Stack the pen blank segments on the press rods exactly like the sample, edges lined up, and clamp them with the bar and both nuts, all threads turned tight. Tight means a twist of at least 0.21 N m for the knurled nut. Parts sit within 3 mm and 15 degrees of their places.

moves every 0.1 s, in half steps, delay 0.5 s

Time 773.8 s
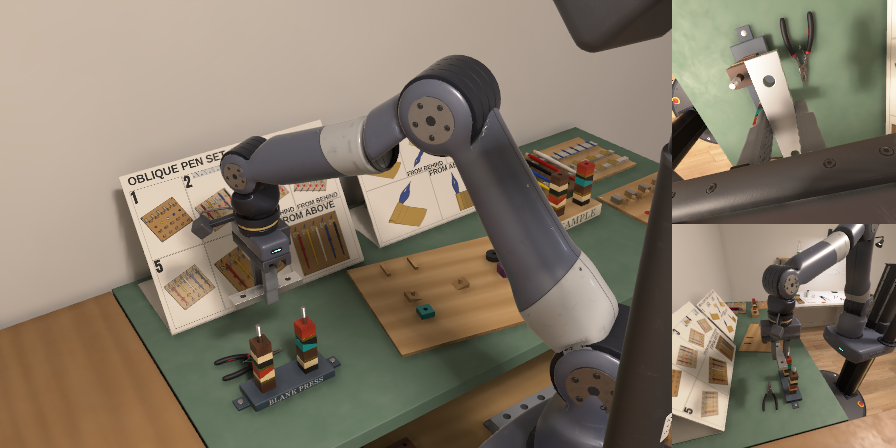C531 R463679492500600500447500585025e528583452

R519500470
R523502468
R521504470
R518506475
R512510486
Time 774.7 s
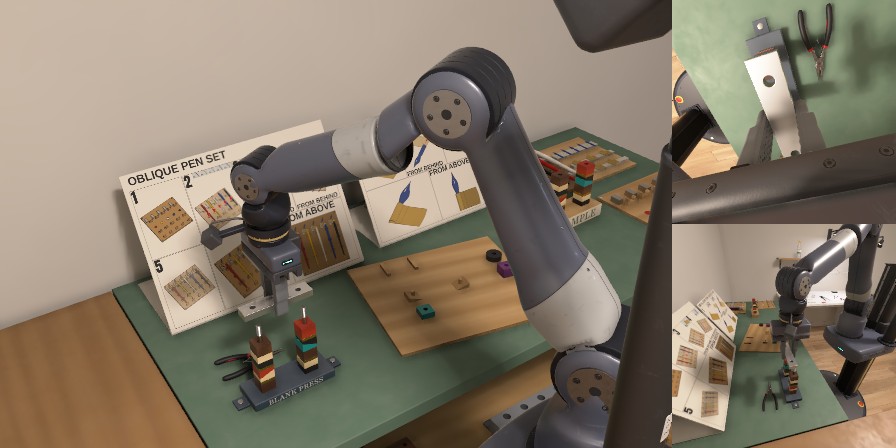C531 R468680484500600500447500585025e533579447

hold
R502500500
R502502500
R502508500
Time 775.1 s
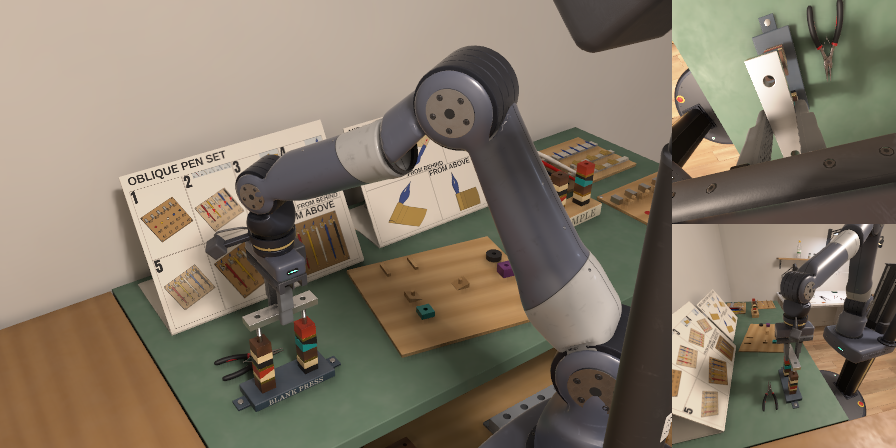C531 R469682483500600500447500585025e532579448

R502514502
R502524502
R502530500
R502530500
R502524500
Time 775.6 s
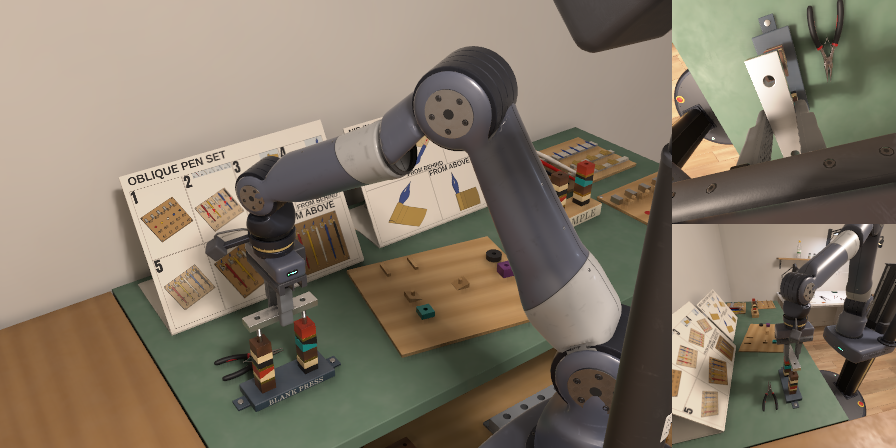C531 R469683483500600500447500585025e532579448

R502512500
hold
hold
R504500499500500500516
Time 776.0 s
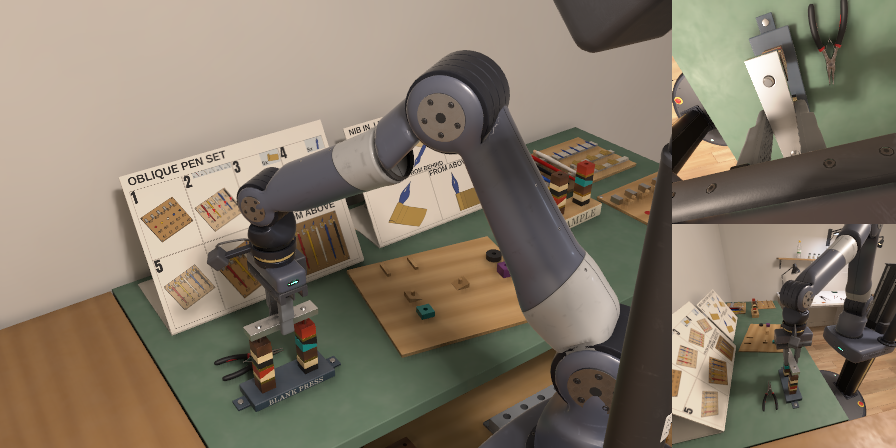C531 R469689483500600500447500585025e529581449

hold
hold
hold
hold
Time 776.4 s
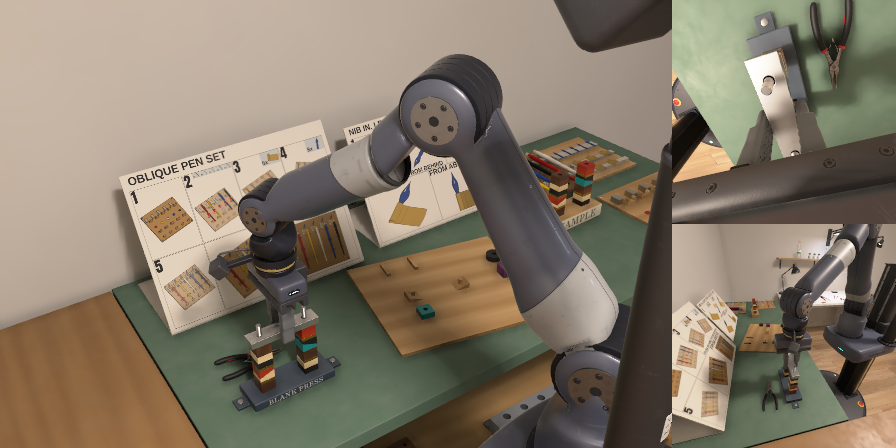C531 R469692483500600500447500585025e529582450

hold
R502478500
R504456501
R521440506500498500500
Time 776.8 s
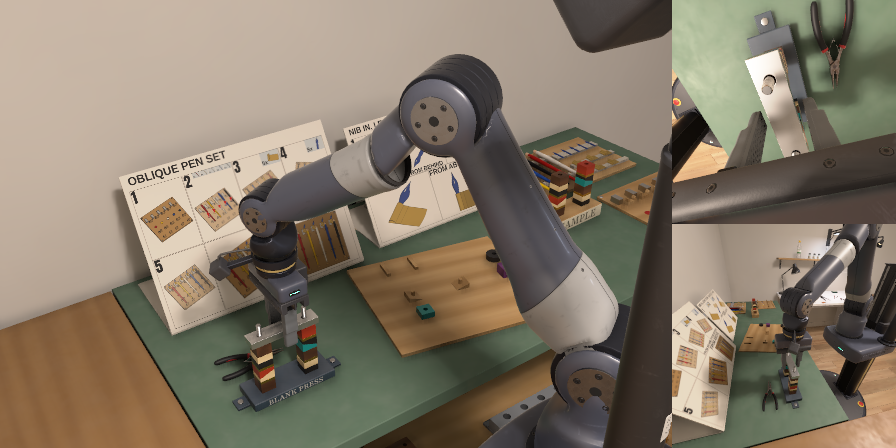C531 R469692483500600500447500585041e529582450

R543436515500496500500
R571458524500496500500
R591486531500494500500
R597500534500494500500
R597502534500494500500
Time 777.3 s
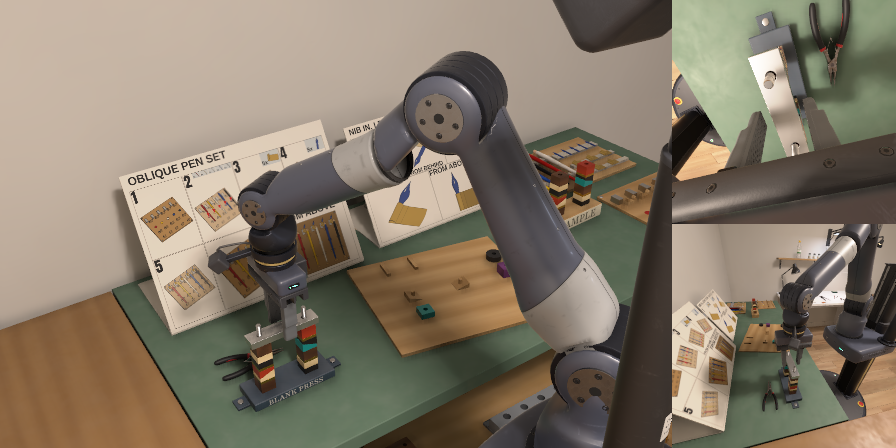C531 R469687483500600500447500585041e531580449

R598504536500494498500
R596508536500494498500
R596514536500494500500
R593520535500494500500
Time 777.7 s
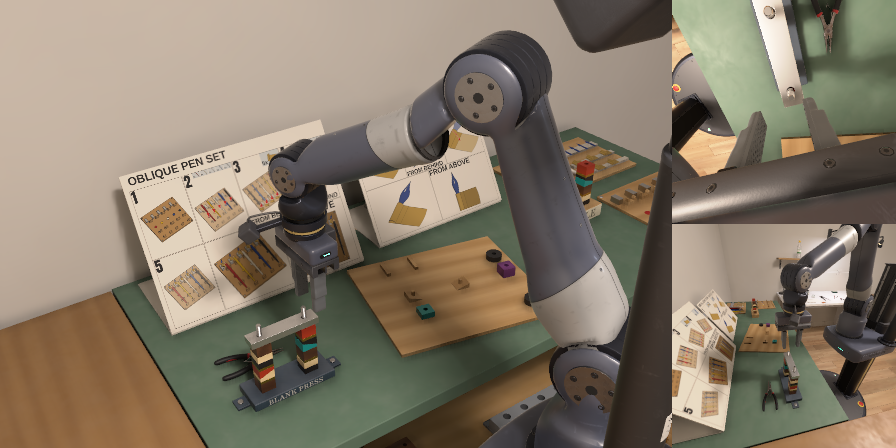C531 R483678488500600500444500583041e542574447

R592524537
R592528539502496498500
R590530537502494498500
R590530537
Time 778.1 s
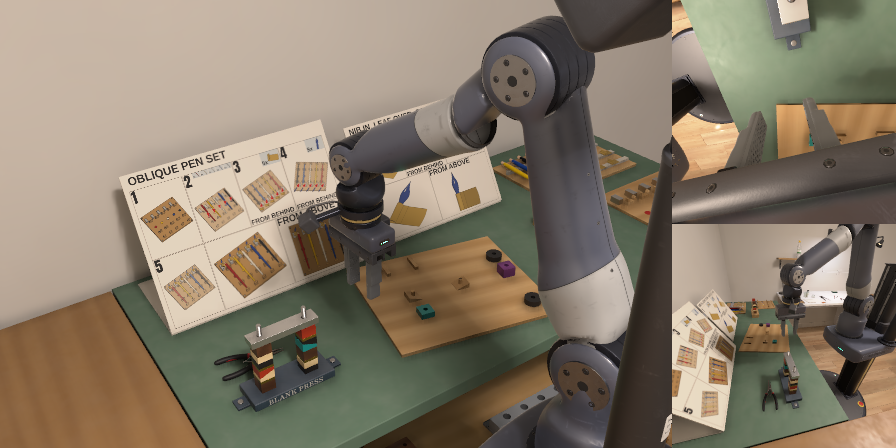C531 R504680496500600500440500580041e552571447

R590530537500496500500
R592532537500494500500
R590532539
R590530539502496498500
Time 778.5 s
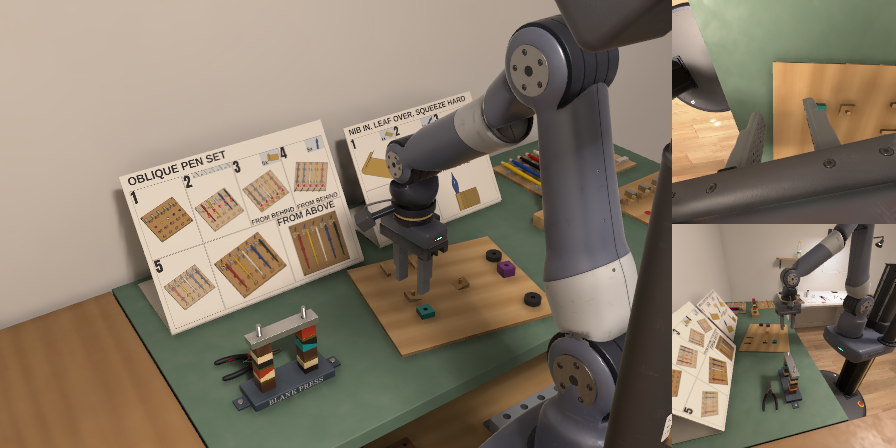C531 R524685505500600500437500578041e559570450

R590530537502496498500
R590530537500496498500
R588530538500496498500
R586530538502496500500
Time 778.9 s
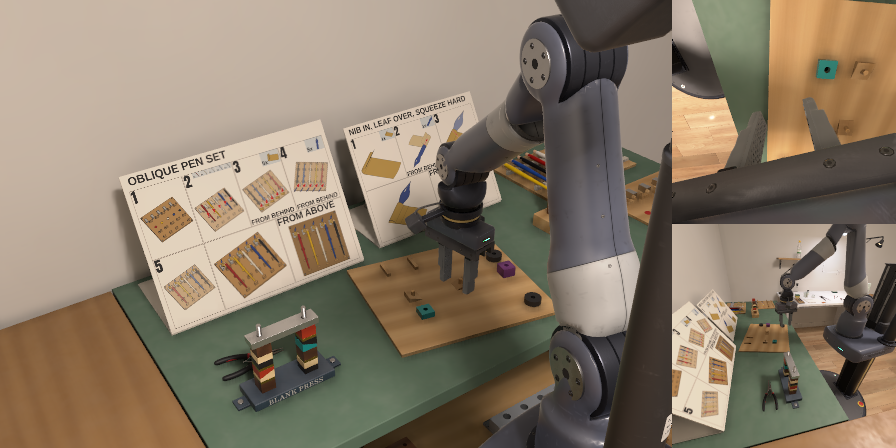C531 R547693514499600500434500575041e565573460

R568524531502496500500
R548516520
R524508510
hold
